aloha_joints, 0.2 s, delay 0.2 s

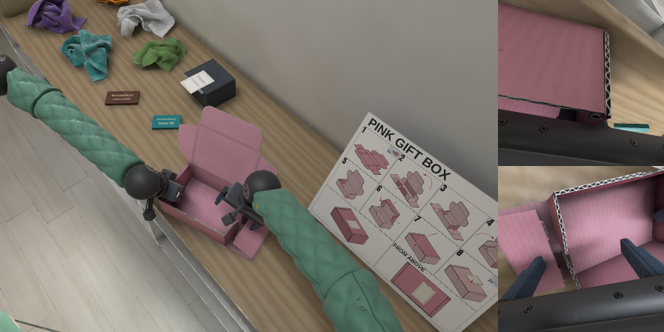R joints 91 47 -115 109 -82 50 -133, 698 -141 58, -5 37 -93, -14 92 37, 110. L joints 73 36 -102 120 -145 84 -78, 668 61 23, 51 8 -86, -14 99 1, 11. Torso joints 803. Base. Camera 310 -502 1037, 45 36 -82, 63 -78 0
[1.267, 0.627, -1.781, 2.101, -2.535, 1.465, -1.370, 0.10, 1.587, 0.814, -2.002, 1.905, -1.433, 0.868, -2.321, 1.00, 0.803, 0.000, 0.000, 0.000]

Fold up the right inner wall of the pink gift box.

[1.258, 0.621, -1.791, 2.094, -2.572, 1.465, -1.355, 0.07, 1.571, 0.805, -2.002, 1.895, -1.442, 0.856, -2.320, 1.00, 0.803, 0.000, 0.000, 0.000]
